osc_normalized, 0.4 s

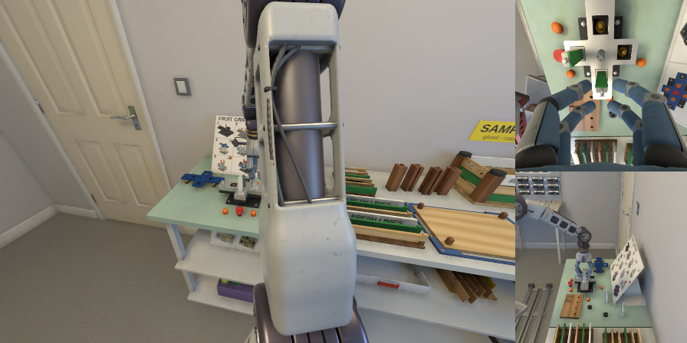R 667 -364 136, -4 -1 -100, 44 -90 -1, 29, tips 18 -21 147, 18 24 147, -18 17 146, -18 -17 146. Base. Head -52 31. Camera 295 119 511, 52 -68 -51, -79 -61 0

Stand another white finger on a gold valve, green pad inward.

[0.000, 0.000, 0.000, 0.000, 0.000, 0.000, 0.60, 0.000, 0.000, 0.000, 0.000, -0.016, 0.000, 0.000, 0.000, 0.000, 0.000, 0.000, 0.000, 0.000, 0.000, 0.000, 0.000, 0.000]
